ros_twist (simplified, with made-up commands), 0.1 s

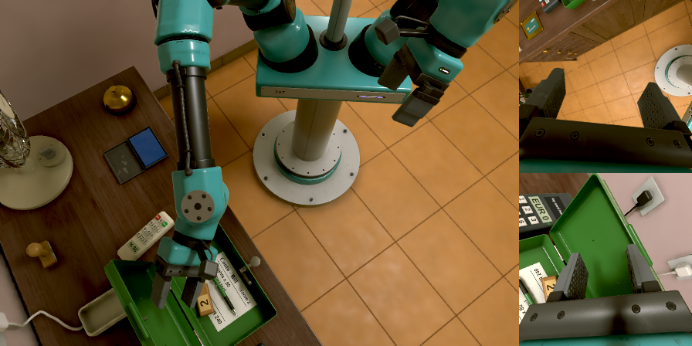R 810 -341 212, 88 -25 -40, 11 -73 68, 52. L 483 27 393, 36 -38 -85, -93 -6 -37, 94. Camera 867 -182 936, -39 -3 -92, -6 100 0

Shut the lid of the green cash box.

right_twist: {linear: {x: 0.030, y: -0.031, z: 0.036}, angular: {x: -0.32, y: 0.54, z: -0.33}}
right_gripper: {position: 0.052}
left_twist: {linear: {x: 0.000, y: 0.000, z: 0.000}, angular: {x: 0.00, y: 0.00, z: 0.00}}
left_gripper: {position: 0.094}
